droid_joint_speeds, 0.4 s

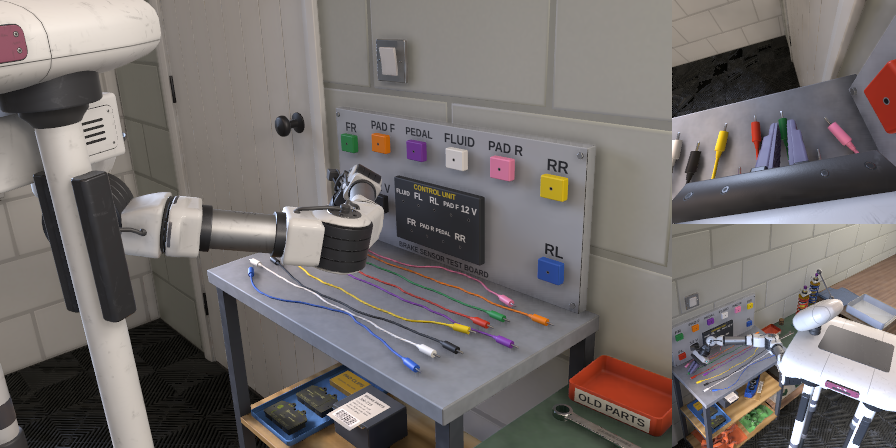R joints 56 76 -91 85 -70 55 -51, 852 24 18, 25 66 -71, 93 -36 -1, 11. Torso joints 592. Camera -344 -784 572, 79 51 -34, 52 -85 -7

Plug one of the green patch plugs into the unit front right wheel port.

[0.24, 0.34, -0.05, 0.59, -0.27, -0.36, 0.98, 1.00, 0.000]
